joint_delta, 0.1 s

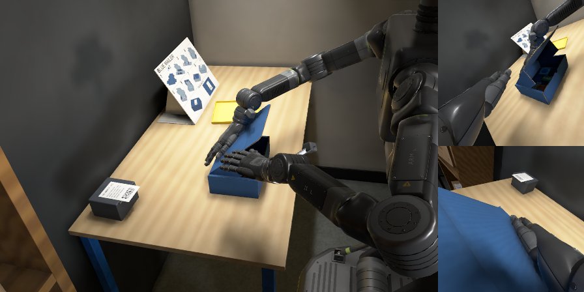R joints 55 24 -72 77 63 -51 27, 508 -14 862, -27 22 -94, 87 46 -14, 28, tips 57 103 74, 26 143 97, 4 150 106, -18 144 98, -40 123 85. L joints 29 79 -54 129 44 -26 36, 382 215 980, 19 -27 -94, -82 48 -30, 30, tips 55 -104 75, 27 -143 97, 4 -154 102, -18 -145 97, -40 -123 85. Torso joints 383. Base. Camera 186 975 1649, 29 -77 -57, -95 -30 -9

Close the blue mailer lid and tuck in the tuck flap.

R495511501513495507498501t500500500i500500501m500502497r500500500l500500500 L486498508513464502521499i500500500m500500500r500500499l500500500 B500500500
